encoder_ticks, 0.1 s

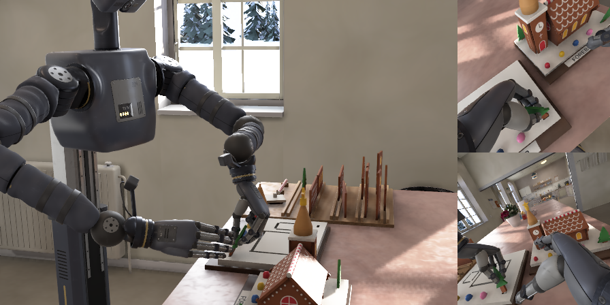R joints 53 70 -89 96 -145 -22 -84, 533 -234 1024, 13 89 -44, 98 -4 20, 96, tips 15 -12 123, 21 106 124, 4 106 125, -13 107 122, -28 104 102. L joints 60 8 -75 82 47 -78 80, 527 -90 971, -32 -28 -90, -93 -6 35, 1, tips 15 -37 124, 24 -54 125, 6 -52 126, -10 -43 56, -22 -42 51. Torso joints 823. Base. Camera 1211 -1238 1480, -51 83 -22, 85 52 -2
2656,2845,1030,3143,400,1798,1088,96,15,-12,123,21,106,124,4,106,125,-13,107,122,-28,104,102,2733,2143,1196,2977,2580,1159,2960,1,15,-37,124,24,-54,125,6,-52,126,-10,-43,56,-22,-42,51,823,0,0,2048

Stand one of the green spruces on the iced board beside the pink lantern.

2657,2846,1030,3144,400,1799,1088,96,15,-12,123,21,106,124,4,106,125,-13,107,122,-28,104,102,2733,2150,1173,3018,2525,1150,3010,0,15,-53,118,21,-46,122,5,-41,120,-11,-43,56,-22,-42,51,823,0,0,2048
